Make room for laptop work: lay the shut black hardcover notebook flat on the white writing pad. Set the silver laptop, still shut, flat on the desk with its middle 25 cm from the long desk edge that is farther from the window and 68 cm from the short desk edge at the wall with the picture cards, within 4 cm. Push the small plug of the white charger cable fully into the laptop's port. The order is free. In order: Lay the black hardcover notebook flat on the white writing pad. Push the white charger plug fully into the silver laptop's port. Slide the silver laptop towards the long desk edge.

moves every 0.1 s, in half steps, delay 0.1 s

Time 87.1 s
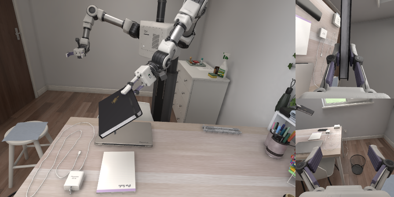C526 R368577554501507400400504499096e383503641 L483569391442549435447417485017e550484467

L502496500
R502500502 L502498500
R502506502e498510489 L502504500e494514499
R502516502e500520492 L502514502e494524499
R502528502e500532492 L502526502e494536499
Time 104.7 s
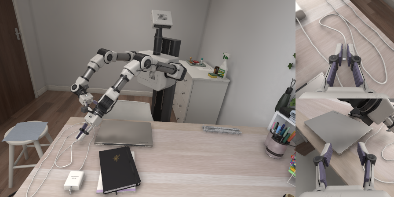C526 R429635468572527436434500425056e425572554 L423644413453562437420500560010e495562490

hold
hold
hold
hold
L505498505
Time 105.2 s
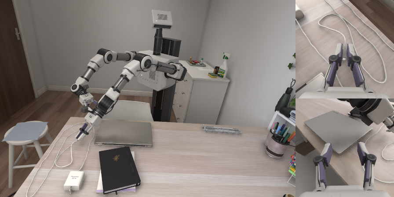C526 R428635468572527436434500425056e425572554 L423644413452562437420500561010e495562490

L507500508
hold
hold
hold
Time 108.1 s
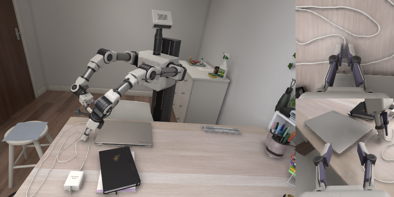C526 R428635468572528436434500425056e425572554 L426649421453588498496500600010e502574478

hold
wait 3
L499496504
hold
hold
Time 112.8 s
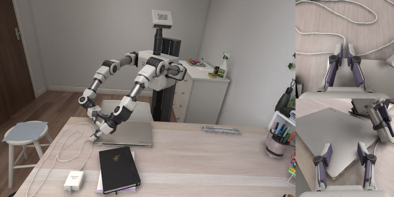C526 R445649453573526436434500425056e434591547 L437651422431572496495500600010e513563473

L512504503
L506502501
L502500502
L498500502
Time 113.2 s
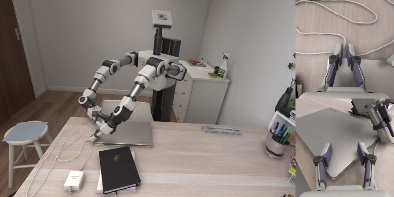C526 R445649453573526436434500425056e434591547 L437651422431573496495500600010e513563473

L498500502
R503510503 L498500502
hold
hold
R498496508 L500500502500500500514
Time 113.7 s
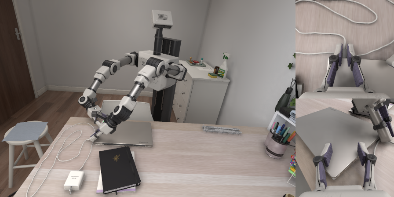C526 R445649453572526436434500425056e434591547 L437651422432573497495500600010e513563473

R491480514 L502500500
R480458524
R470440534 L502494502498500500505
R455438545 L501482504
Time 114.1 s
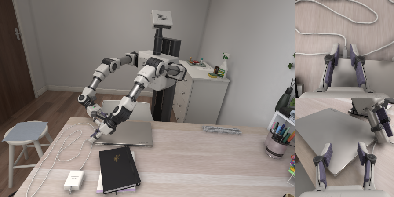C526 R443646455572527436434500425056e434585548 L437651421432573497495499600024e513563473

R440444558 L498468508498502500514
R429450568 L498454520499508496500
R425454571 L498450534498516491518
R425458571 L503458550495524487500
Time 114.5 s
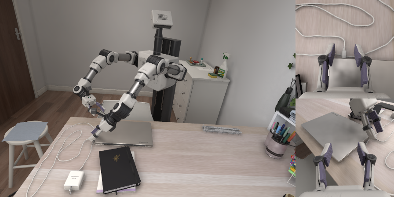C526 R432635465572527436433500426056e428571553 L436646423433574498497500600043e513559475

R422458573 L509476561494530482517
R420458572 L509488568494534480500
R420458572 L511494568495534478513
R423460571 L509498568495534478500
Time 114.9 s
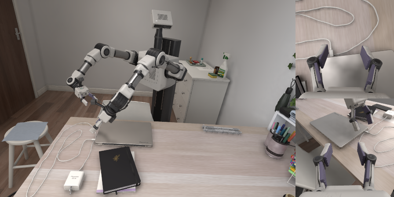C526 R417626479572527436433500425056e418563562 L438640433441581506516504599071e512551480

R425458569 L509506568495534478508
R437466560 L509514568494534480500
R453474545 L510520566494534480505
R474484527 L510524564494534480500
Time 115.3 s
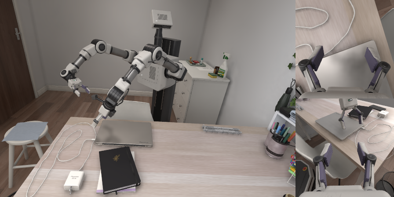C526 R402619492572527436434500425056e409558572 L439642446456589514538504592088e507547486

L508528563494532480503
L509524553496528483500
L507518541497522487500
L505510524
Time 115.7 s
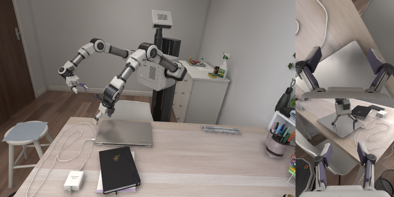C526 R398617495572527436434500425056e407558575 L441647458472594518558502582096e501547493

hold
hold
hold
hold
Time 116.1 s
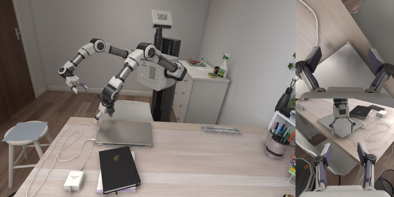C526 R398617495572527436434500425056e407558575 L441648461475595519562500579096e499547494

hold
L504498501
hold
R502498498
hold
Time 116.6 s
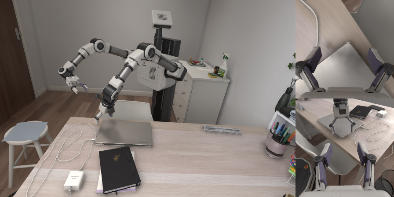C526 R398617495572527436434500425056e407558575 L441648461475595519562500579096e500547494

L502498500
hold
R503498503 L504504501
L504514501
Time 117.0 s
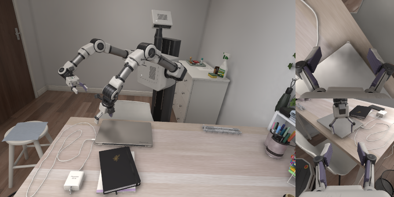C526 R398617494572527436434500425056e407558575 L441648461475595519562500579096e500547494

L506524499
L510528494
L526522492
L550512495500502500500
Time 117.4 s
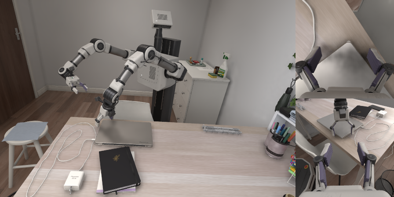C526 R398617494572527436434500425056e407558575 L443653460475595519562500579096e499549492

L570502499
L585502503
R504498499 L587500503
L585500505
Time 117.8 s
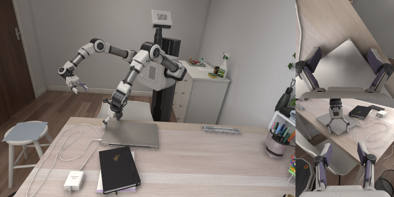C526 R398617495572527436434500425056e407558575 L455654460475595519563501578096e506545489

L585500505
R503498503 L583500504
L583500504
L583500504
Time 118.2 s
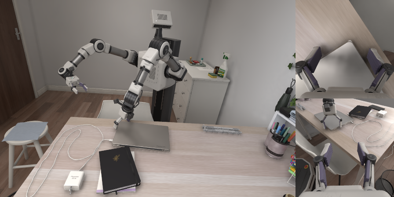C526 R398617495572527436434500425056e407558575 L471654460475595519563501578096e517539484

L583500504
L584500502
L580500497
L579500493
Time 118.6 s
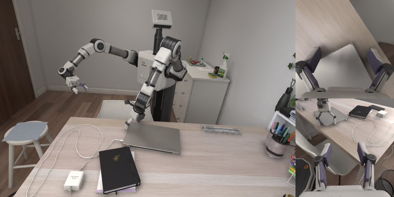C526 R398617495572527436434500425056e407558575 L487654460475595519563501578096e531536478

L577500486
L574500482
L570500472
L567500468
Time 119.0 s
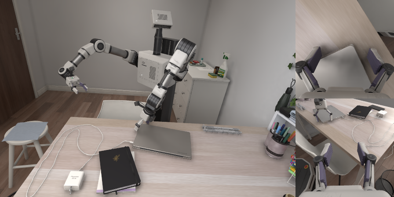C526 R398617495572527436434500425056e407558575 L502654457475595519563501578096e550536472

R502498500 L562500463
L559500458
L557500455
L557500455
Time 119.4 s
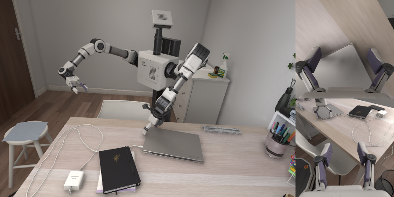C526 R399617495572527436434500425056e407558575 L514654450475595520563501578096e567541468

L557500455
L555500455
L553498456
L548498461
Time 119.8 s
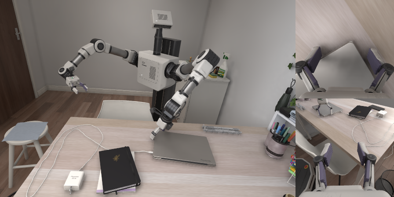C526 R399617494572527436434500425056e407558575 L525654441475595520563501578096e581547466

L539498470
L527498481
L514498491
L509500496
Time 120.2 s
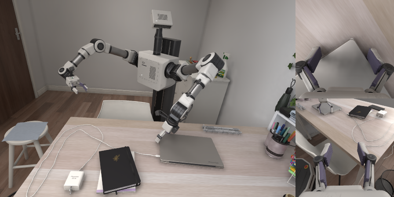C526 R398617495572527436434500425056e407558575 L531654435475595520563500578096e588551466

L507500497
hold
hold
L496480507
L487456513
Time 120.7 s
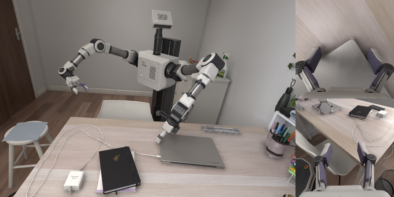C526 R399617494572527436434500425056e407558574 L531654435475595519563500578096e589551466

L476428517503494503500
L467410521506492508500
R499498504 L454404524509488514500
L444406529513486517500
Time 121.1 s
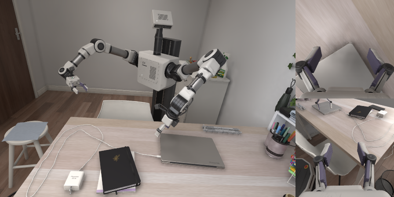C526 R399617494572527436434500425056e407558575 L528642437473594520560500580096e590545470

L438408529514484520500
R500500502 L442412528514486520500
L461440520509490514500
hold
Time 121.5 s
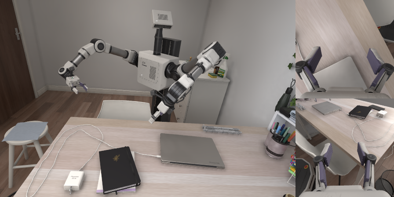C526 R399617494572528436434500425056e407558574 L516624442460589524552500585096e589537475

hold
R502498502 L500498502
hold
hold
